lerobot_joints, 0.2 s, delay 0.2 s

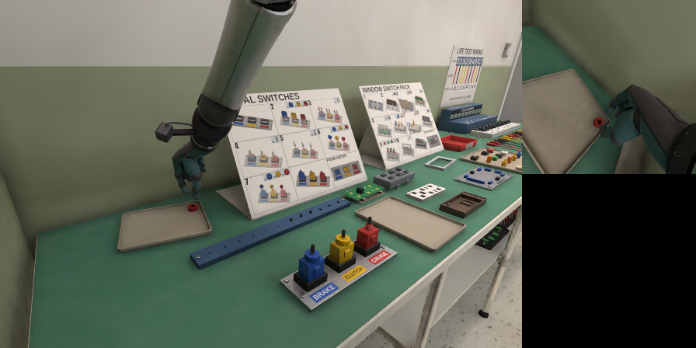R joints 14 69 -13 62 50 18 -47, 729 -220 55, 0 0 -100, 98 -21 0, 17, tips 14 25 124, 15 69 125, 6 43 74, -10 40 66, -21 39 60. Torso joints 764. Base. Camera 265 191 330, 50 -78 -36, -84 -54 0
{"j1.pos": 14.3, "j2.pos": 68.8, "j3.pos": -12.6, "j4.pos": 62.2, "j5.pos": 50.3, "j6.pos": 17.6, "j7.pos": -47.5, "grip.pos": 17, "thumb_x.pos": 14.5, "thumb_y.pos": 24.6, "thumb_z.pos": 123.9, "index_x.pos": 15.1, "index_y.pos": 69.4, "index_z.pos": 125.4, "middle_x.pos": 6.3, "middle_y.pos": 42.9, "middle_z.pos": 73.6, "ring_x.pos": -10.1, "ring_y.pos": 40.2, "ring_z.pos": 66.1, "little_x.pos": -21.4, "little_y.pos": 39.0, "little_z.pos": 59.7, "t1.pos": 763.9, "forward.pos": 0.0, "left.pos": 0.0, "turn_left.pos": 0.0}

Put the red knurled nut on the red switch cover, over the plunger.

{"j1.pos": 16.9, "j2.pos": 70.1, "j3.pos": -9.2, "j4.pos": 60.8, "j5.pos": 49.7, "j6.pos": 18.1, "j7.pos": -52.3, "grip.pos": 15, "thumb_x.pos": 14.7, "thumb_y.pos": 26.1, "thumb_z.pos": 124.8, "index_x.pos": 14.3, "index_y.pos": 67.9, "index_z.pos": 125.1, "middle_x.pos": 6.3, "middle_y.pos": 43.9, "middle_z.pos": 74.6, "ring_x.pos": -10.1, "ring_y.pos": 40.2, "ring_z.pos": 66.9, "little_x.pos": -21.4, "little_y.pos": 39.1, "little_z.pos": 59.6, "t1.pos": 763.9, "forward.pos": 0.0, "left.pos": 0.0, "turn_left.pos": 0.0}
